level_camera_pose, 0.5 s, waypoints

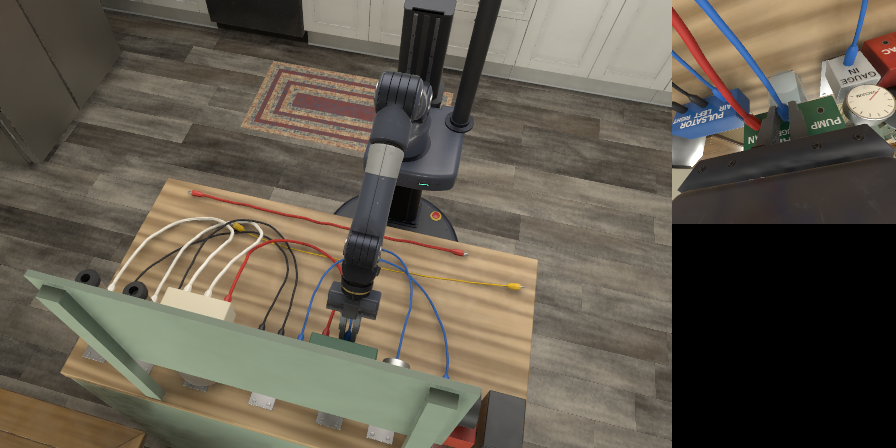R 15 1160 449, -14 85 -51, 97 1 -26, 16. Base. Camera 1288, -1 84 54, 100 1 0
R504790362486585449597501474016 B500500500

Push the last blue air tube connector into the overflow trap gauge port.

R503790359486586451597501474000
